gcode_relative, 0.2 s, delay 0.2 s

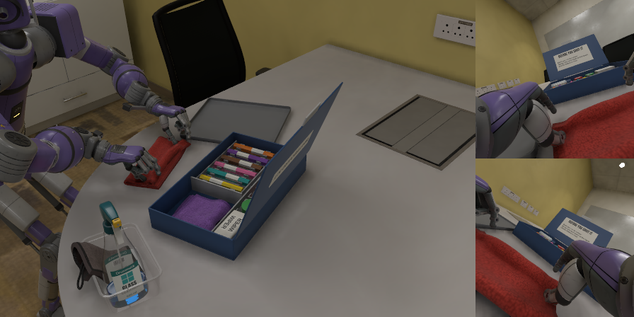R 499 -36 32, 49 14 -86, 86 11 50, 25, tips 16 18 124, 15 72 125, 6 44 75, -10 40 66. L 505 170 33, 48 -32 -82, -87 -2 -50, 25, tips 15 -18 124, 15 -72 126, 6 -43 74, -10 -40 66. Base. Camera 1138 -1020 847, -29 78 -56, 95 32 -4

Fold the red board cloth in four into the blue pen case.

T1 G91 G1 X-0.1 Y2.1 Z12.6 A-0.1 B1.1 C-0.1 S29.3
T1 M100 (thumb) -0.3 0.9 1.0
T2 G91 G1 X0.0 Y0.0 Z0.0 A0.0 B0.0 C0.0 S28.5
T2 M100 (thumb) -1.0 -1.7 0.4
